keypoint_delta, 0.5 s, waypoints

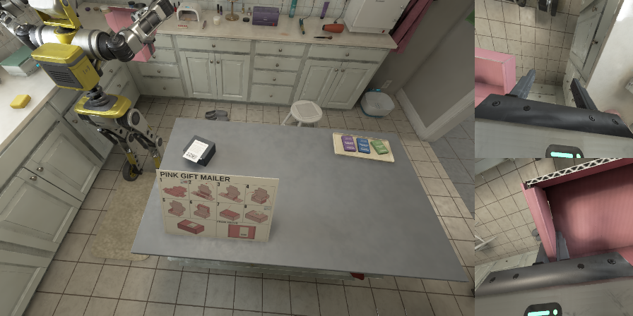R -567 728 1331, 0 100 1, -99 0 16, 9. L -943 584 1283, 0 100 0, -99 0 16, 70. Base. Camera 1715, 2 83 56, 100 -3 0

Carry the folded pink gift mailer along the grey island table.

R501500501491501500509501497 L502500501 B572493380
